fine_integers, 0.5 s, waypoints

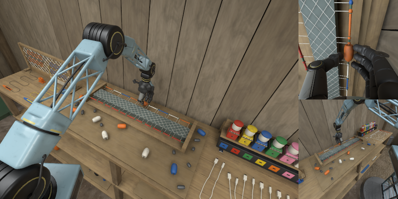R 796 -338 92, -3 1 -100, 87 -50 -3, 30, tips 0 -26 174, 30 22 177, 0 27 178, -30 21 176. Base. Camera -111 -324 878, 76 -4 -65, 1 -100 7
79559,-33808,9162,-26964,-15602,242,2987,0,-2627,17415,3034,2249,17692,0,2690,17777,-3034,2051,17637,0,0,0

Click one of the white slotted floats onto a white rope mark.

71427,-26669,13568,-28228,-13096,208,6531,0,-4636,17554,3034,4351,17810,0,4495,17790,-3034,4338,17793,1,0,1
